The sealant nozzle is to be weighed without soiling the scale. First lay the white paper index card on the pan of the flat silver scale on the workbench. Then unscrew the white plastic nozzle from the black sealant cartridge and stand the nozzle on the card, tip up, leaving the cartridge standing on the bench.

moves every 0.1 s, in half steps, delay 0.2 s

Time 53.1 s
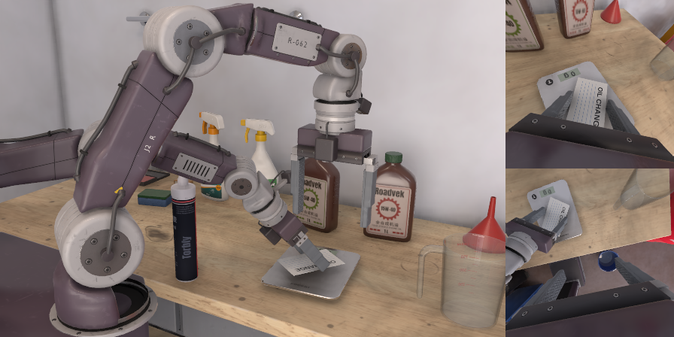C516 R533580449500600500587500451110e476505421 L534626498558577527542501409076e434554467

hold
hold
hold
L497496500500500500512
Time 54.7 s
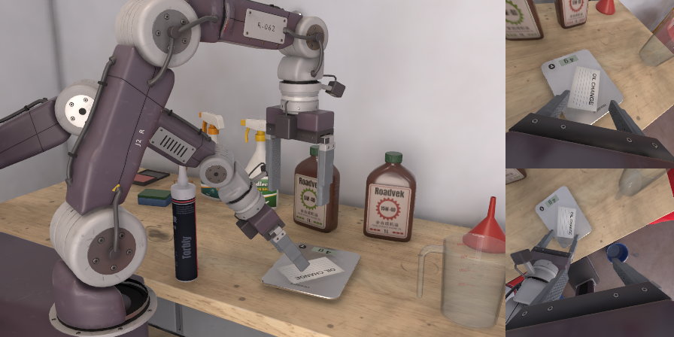C516 R516571462501600499567499426095e466501422 L517619486555582516535495407088e425530465

R428466550501540502500 L404502431484514513500
R428464550501538502496 L404500431483516511500
R428464550500538500500 L404498431483516511500
R429466549500538500495 L403498434482516509500
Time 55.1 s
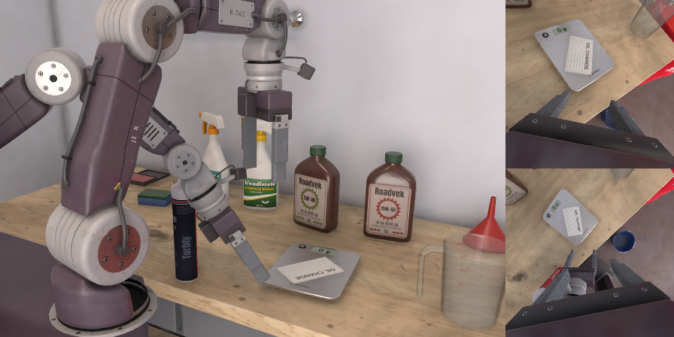C516 R501564473500600499543499410087e461501424 L497619472550587502526487404088e415518462

R432470547501538502500 L398496440482518509500
R437472543501540502495 L394494454485520507500
R442474539501540502500 L392488477487524503500
R446476535501538502496 L393484501489526499500
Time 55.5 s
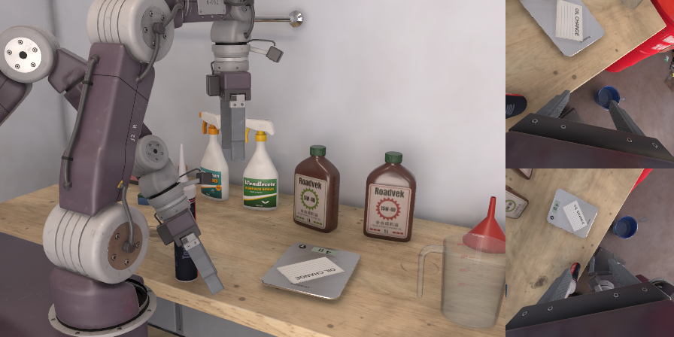C516 R487558482500600499516499401077e458501428 L476618461544589487516478404088e405509461

R452480533500538500500 L403478529492526493500
R457482529500538500495 L413476552497526490500
R462484526503538500500 L427474572502524486500
R468486521503540500495 L440474582506522482500
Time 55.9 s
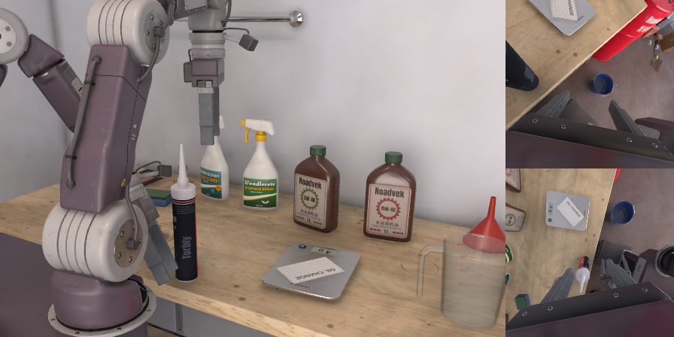C516 R477554489500600499488499401068e456503433 L456613466545586474497472404088e392504466

R470488517501540502500 L458474585508518475500
R471488515500538500495 L473476585512514470500
R473488517500538500500 L488480581514510466500
R473490517500538500495 L503482574512506464500
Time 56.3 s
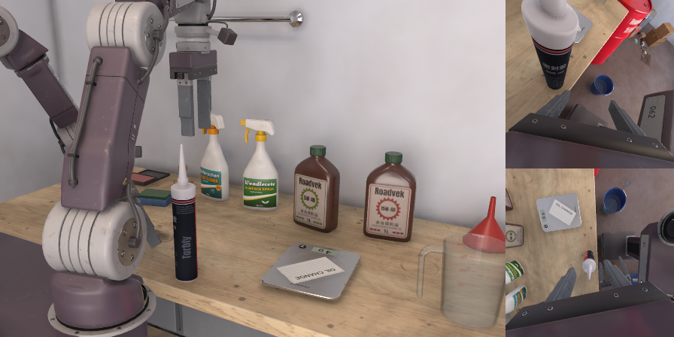C516 R471551494500600500460500408058e455504436 L447608483556578472480480404088e384503474

R473490514501538502500 L514484566512502464500
R474490513501538502497 L521486558512500467500
R479490509500532500500 L519488543510498471500
R485492507500522500500 L515492532508498478500
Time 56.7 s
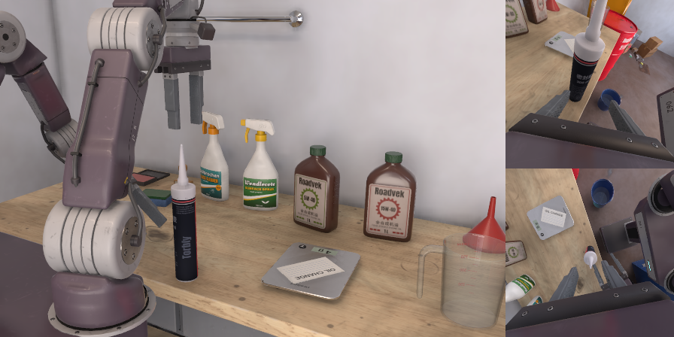C516 R465549497500600500436500423050e454506440 L449605497573564476473494404088e383507484

R491496502 L507494515
R496498498 L501496504
R499498496500500500500
L500500497
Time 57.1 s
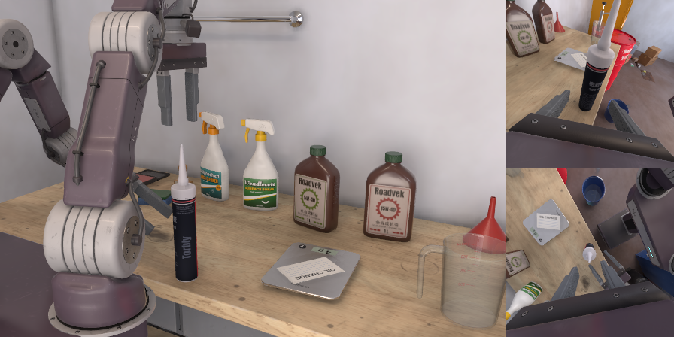C516 R463548499500600500429500430050e453506442 L451604502579558478474500404088e383509488

L505500496
L522500492
L541498487502500499494
L562498481
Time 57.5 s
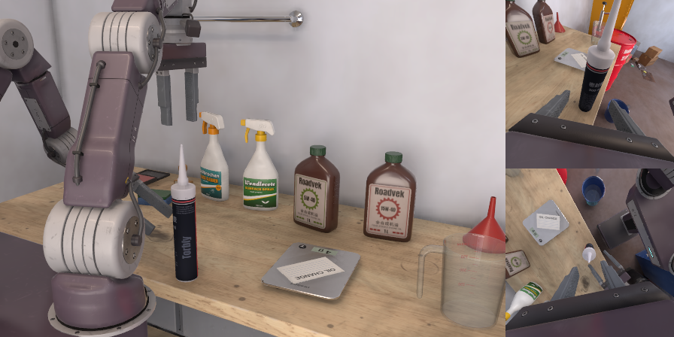C516 R463548499500600499428500430050e453507442 L453604502579558479474500403088e384509488

L569498478
L562498481500500500494
L544498485
L522498492500498500494
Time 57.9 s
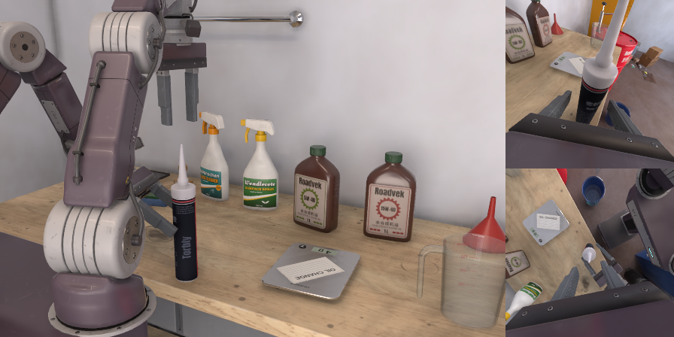C516 R464548499500600499428500430050e453507442 L466604498579558479474500404076e391511486

hold
L499498498499500498496
hold
L500498497500500500494
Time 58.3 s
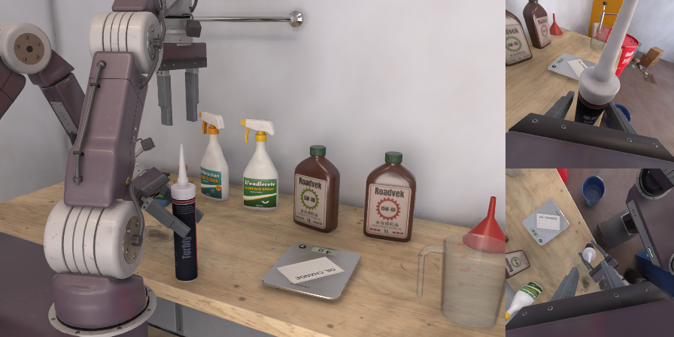C516 R463548498500600500429500430050e453507442 L469604497579557479474500403066e393511485

L500498497
L499498498502500499494
L499498498
L499500498500500500494
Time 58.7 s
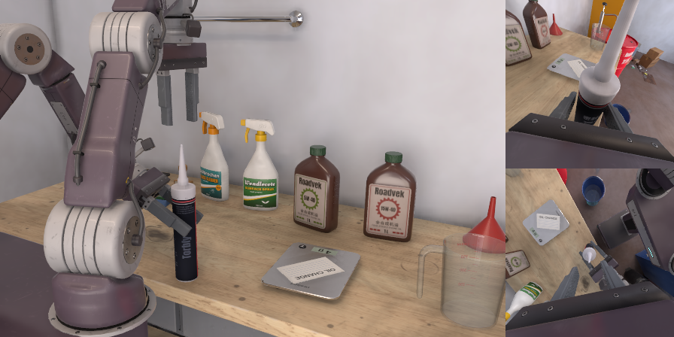C516 R463548498500600500428500430050e453507442 L469604497579557479474500403054e393511485

hold
L499500498500500500494
hold
hold
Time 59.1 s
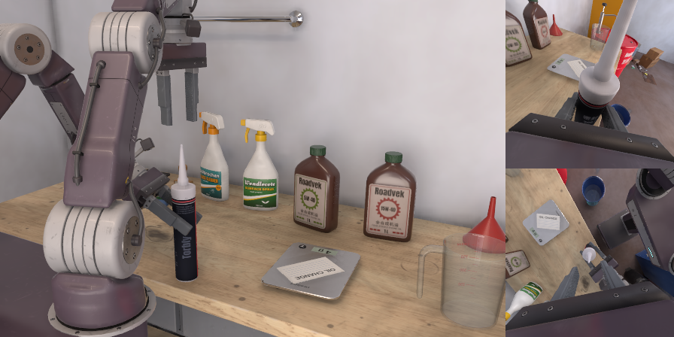C516 R463548498500600500429500430050e453507442 L469604497579557479474500403048e393511486

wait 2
R499500498500508500500 L499498498
R499504498500516500500 L499496498
R499506498500524500500
R499508498502530499500
R497510497502534499500
